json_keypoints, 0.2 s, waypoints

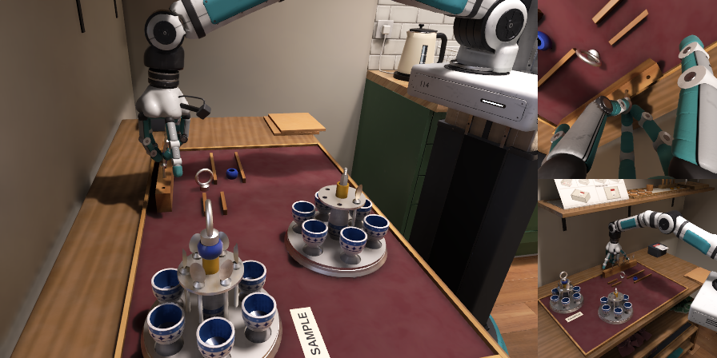R 798 -161 109, 10 -2 -99, 96 -25 10, 4, tips 0 -9 146, 102 -33 138, 7 9 147, -6 8 147, -101 -33 138. Base. Camera 937 601 431, -42 -79 -45, -89 45 4
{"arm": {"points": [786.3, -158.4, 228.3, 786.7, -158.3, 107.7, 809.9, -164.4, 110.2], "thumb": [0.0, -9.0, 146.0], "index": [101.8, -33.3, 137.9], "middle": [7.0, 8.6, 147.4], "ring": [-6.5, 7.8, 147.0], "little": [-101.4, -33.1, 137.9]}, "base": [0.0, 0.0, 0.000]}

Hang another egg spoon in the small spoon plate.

{"arm": {"points": [786.4, -158.8, 245.9, 788.9, -159.2, 125.5, 808.1, -164.3, 127.6], "thumb": [0.0, -5.4, 143.8], "index": [101.1, -33.0, 138.4], "middle": [3.9, 5.3, 145.3], "ring": [-2.7, 3.9, 144.4], "little": [-100.0, -32.6, 138.6]}, "base": [-0.1, 0.1, 0.000]}
